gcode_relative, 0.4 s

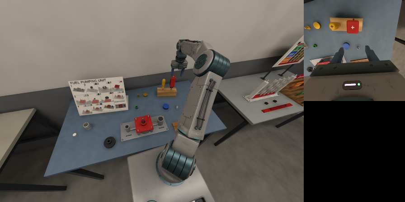R 609 -270 281, 0 1 -100, -17 -98 -1, 68. Base. Camera -2 127 758, 63 -19 -75, -29 -96 0

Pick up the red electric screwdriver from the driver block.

G91 G1 X51.7 Y-9.7 Z-17.0 A0.0 B0.3 C-5.4 S67.7
